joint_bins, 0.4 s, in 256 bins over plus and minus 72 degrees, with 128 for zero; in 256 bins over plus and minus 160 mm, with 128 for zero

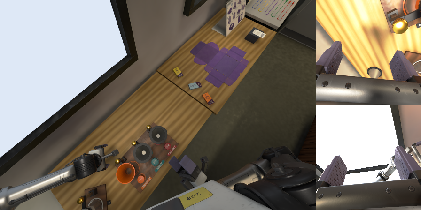R joints -6 46 -92 138 -108 -67 16, 154 -85 432, 90 40 18, 6 30 -95, 94. L joints 61 61 -118 127 28 -56 -9, 298 263 236, 19 -9 -98, -97 16 -20, 94. Torso joints 640. Base. Head -20 69. Camera 213 -19 963, 34 -12 -93, -34 -94 0

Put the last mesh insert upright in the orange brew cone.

128 128 128 128 128 128 128 254 122 140 133 123 128 133 145 254 128 128 128 128 128 128
